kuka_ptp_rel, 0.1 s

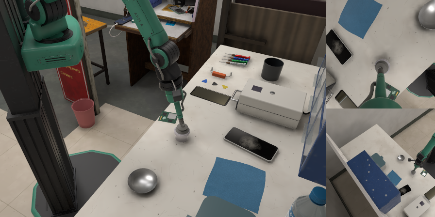R joints 47 52 -10 104 0 17 -135, 423 -393 29, 19 -20 -96, -98 2 -20, 0. Torso joints 799. Camera 175 -986 651, 22 74 -63, 96 -28 0

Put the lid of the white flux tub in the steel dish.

PTP_REL {A1 0.35, A2 -0.84, A3 -0.07, A4 0.50, A5 -0.17, A6 0.17, A7 0.05}
